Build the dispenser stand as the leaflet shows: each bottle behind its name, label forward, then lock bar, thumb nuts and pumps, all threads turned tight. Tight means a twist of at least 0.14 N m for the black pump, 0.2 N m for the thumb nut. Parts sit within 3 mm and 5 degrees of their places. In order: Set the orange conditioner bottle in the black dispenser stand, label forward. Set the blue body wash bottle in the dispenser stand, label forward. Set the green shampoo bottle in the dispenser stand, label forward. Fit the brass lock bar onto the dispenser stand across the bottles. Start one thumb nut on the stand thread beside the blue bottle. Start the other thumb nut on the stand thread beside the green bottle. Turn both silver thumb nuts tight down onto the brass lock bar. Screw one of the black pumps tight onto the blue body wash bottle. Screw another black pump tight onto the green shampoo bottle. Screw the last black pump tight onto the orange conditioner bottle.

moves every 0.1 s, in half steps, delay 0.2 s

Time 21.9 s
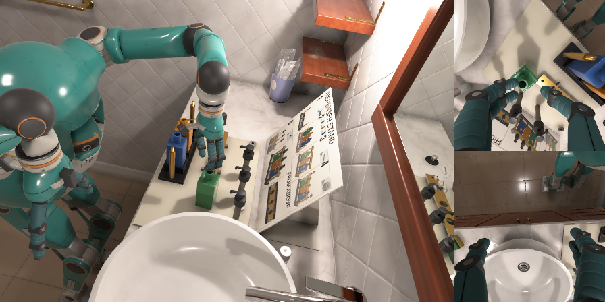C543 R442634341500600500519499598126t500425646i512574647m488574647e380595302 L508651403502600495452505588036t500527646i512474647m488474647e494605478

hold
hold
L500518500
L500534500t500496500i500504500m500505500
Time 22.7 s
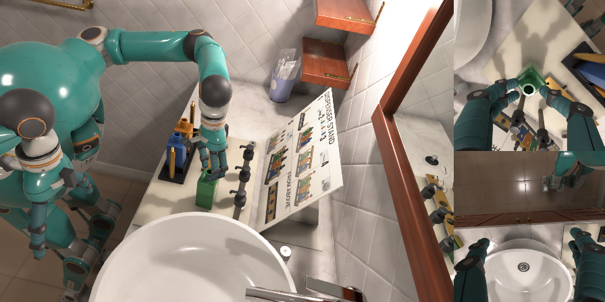C543 R442634341500600501519499598126t500425646i512574647m488574647e380595302 L510659401503600495450506586028t500523646i512478647m488478647e495609477

Lt500487496i500511497m500511497
Lt500498500i500503500m500503500
Lt500502501i500498501m500499501
Lt500491496i500506498m500508497
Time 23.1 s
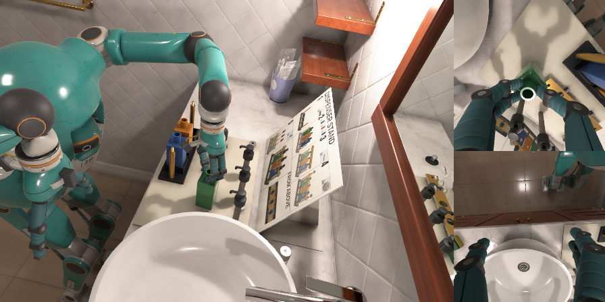C543 R442634341500600501519499598126t500425646i512574647m488574647e380595302 L510661401503600495450506586016t500517644i512484646m488484646e495611477

L500500500t500478489i500516493m500517492
Lt500471484i500523490m500523489
hold
Lm500523489
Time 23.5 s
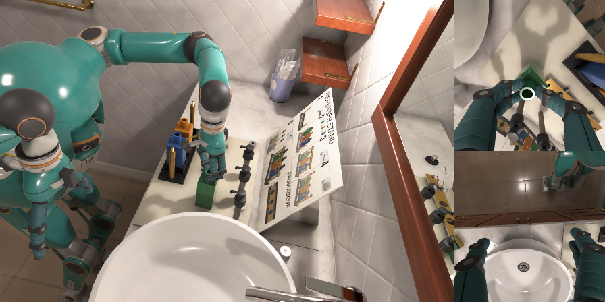C543 R442634341500600501519499598126t500425646i512574647m488574647e380595302 L510661401503600495450506586013t500515644i512485646m488485646e495611477

hold
hold
L498482501500494500500
L499466506500484500500
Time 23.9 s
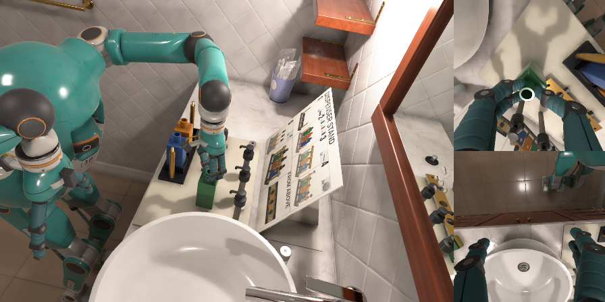C543 R442634341500600501519499598126t500425646i512574647m488574647e380595302 L510661401503600495450506586011t500514643i512486645m488485646e495611477

L500462517500468500500
L501470533500450500500e498474528
L502478557500430500500e498472550
L505484574500414500500
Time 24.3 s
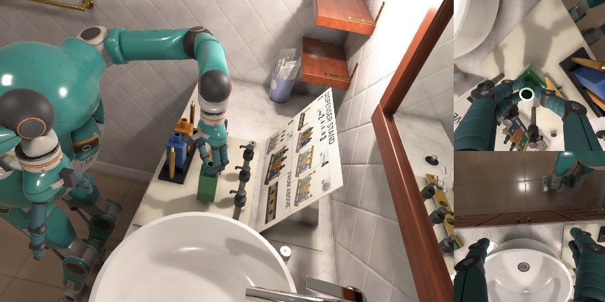C543 R442634341500600501519499598126t500425646i512574647m488574647e380595302 L510655404504600495435506576011t500514643i512486645m488485646e495607478

L503488583499408503500
L503492583499406503500
L503494583501404502500
L502494581500406500500e486482568
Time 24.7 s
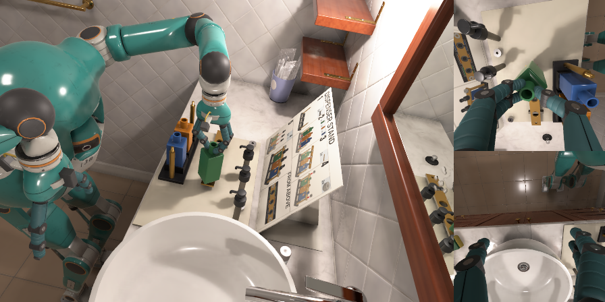C543 R442634341500600501519499598126t500425646i512574647m488574647e380594302 L511651420506600499403506522011t500514643i512486645m488485646e494603491

L503494583500406500500e480482570
L503492583498404501500e479486568
L503494583499406503500e476488565
L500492582501406502500
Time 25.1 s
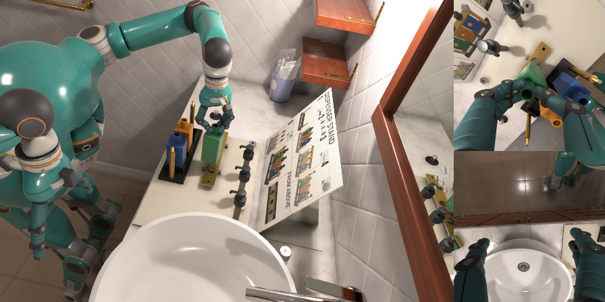C543 R442634341500600501519499598126t500425646i512574647m488574647e380594303 L511650438506600503412506453011t500514643i512486645m488485646e491599507

L493492578501408502500
L482494573500412500500
L469494557500420500500
L457494544501426502500
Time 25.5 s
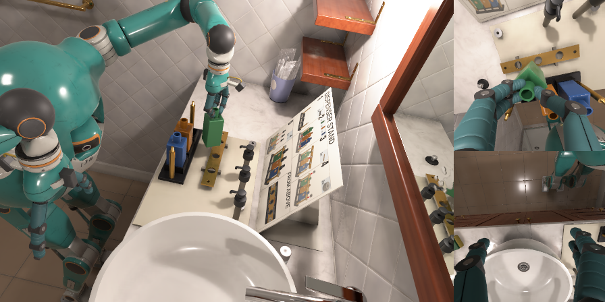C543 R442634341500600501519499598126t500425646i512574647m488574647e380594303 L510649456502600505463506407011t500514643i512486645m488485646e486597521

L444494528501424502500e470482535
L436494517498424501500e470480527
L442496511498432501500e477488523
L452504508501444502500e484492516
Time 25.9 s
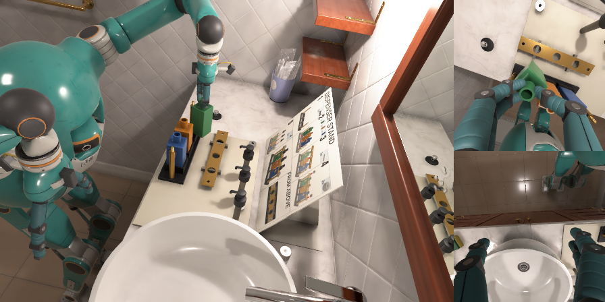C543 R442634341500600501519499598126t500425646i512574647m488574647e380594303 L500647464499600506520506402011t500514643i512486645m488485646e479595531

L473510504501462502500
L489516502501476502500
L498510501498488501500
hold
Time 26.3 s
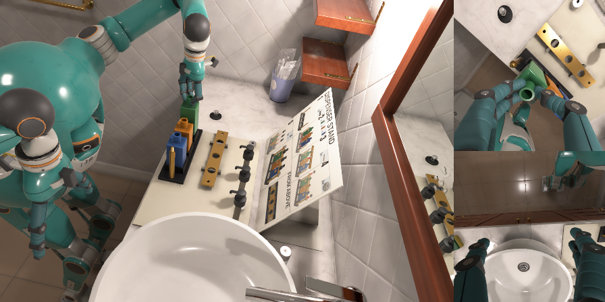C543 R442634341500600501519499598126t500425646i512574647m488574647e380595302 L491649466497600505554506416011t500514643i512486645m488485646e475593535

L502500499500500500500
hold
hold
L500502500504504502500
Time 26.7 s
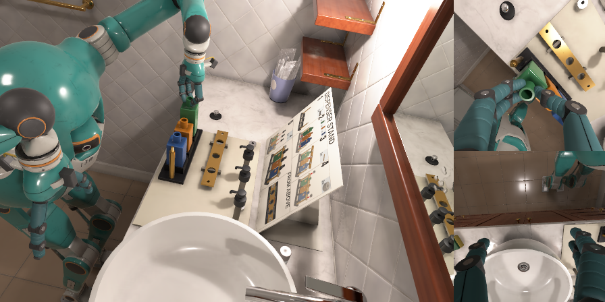C543 R442634341500600501519499598126t500425646i512574647m488574647e380595302 L491650466496600505557506418011t500514643i512486645m488485646e475593536

L502504499508508504500
L501508497
L501510497
L500510500
